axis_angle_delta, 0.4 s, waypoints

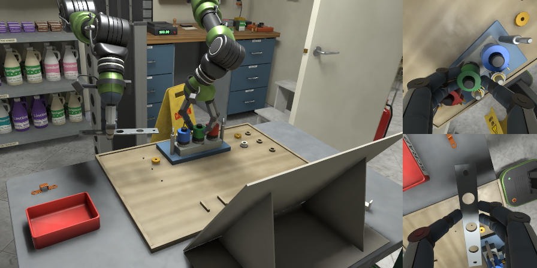R 613 -265 139, -7 -6 -100, -96 27 6, 22, tips 0 -20 144, 12 20 146, -12 19 147. L 613 -2 97, 4 3 -100, -76 -65 -5, 28, tips 0 23 145, 12 -22 146, -12 -22 146. Base. Camera 1354 -480 523, -74 49 -45, 52 85 7

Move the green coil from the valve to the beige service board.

right position: 0.0 0.0 0.1; rotation: 0.19 -0.42 0.89 0.2; gripper: 0.7; thumb: 0.0 2.2 -0.9; index: 0.0 -1.8 -0.7; middle: 0.0 -2.0 -0.8
left position: -0.1 0.3 5.6; rotation: 0.00 0.01 1.00 3.8; gripper: 1.3; thumb: 0.0 -1.2 -0.4; index: 0.0 0.9 -0.2; middle: 0.0 1.0 -0.3
base: 0.0 0.0 0.0
